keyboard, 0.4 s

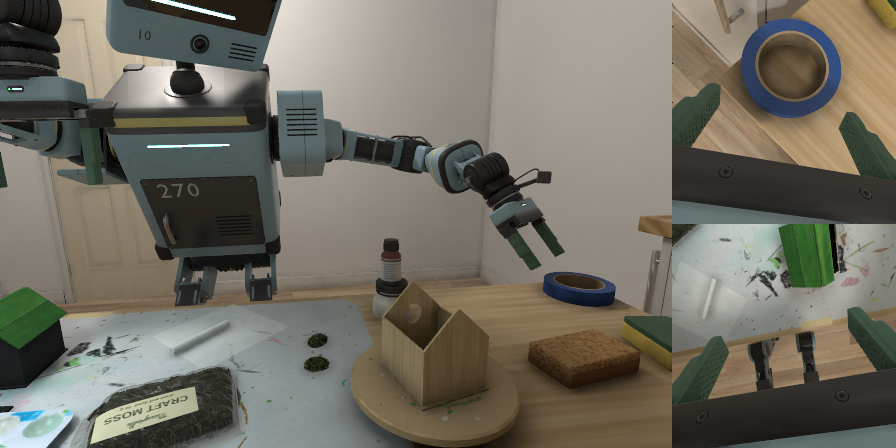R -383 26 479, 0 100 0, -99 0 -11, 110. L 411 218 691, 42 77 -48, -76 1 -65, 110. Camera 1030, -1 20 98, 100 3 0

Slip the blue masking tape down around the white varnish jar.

L> d7 f19 s12
